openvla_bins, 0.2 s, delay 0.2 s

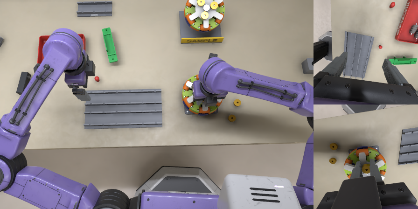R 154 -15 906, 0 29 96, -100 7 -2, 24. L -216 -69 840, 0 29 96, -3 -96 29, 94. Base. Camera 963, 0 -29 -96

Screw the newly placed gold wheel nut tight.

126 126 129 128 151 206 56 128 128 128 128 128 128 255 128 128 128
